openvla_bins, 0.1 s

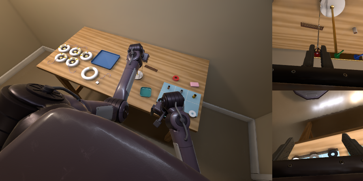R 138 153 637, 0 55 84, -83 -46 31, 110. L 46 -219 873, 23 1 97, -92 -34 22, 13. Camera 843, 0 -54 -84

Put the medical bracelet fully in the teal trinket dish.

128 128 128 128 128 128 255 127 128 128 128 128 128 25
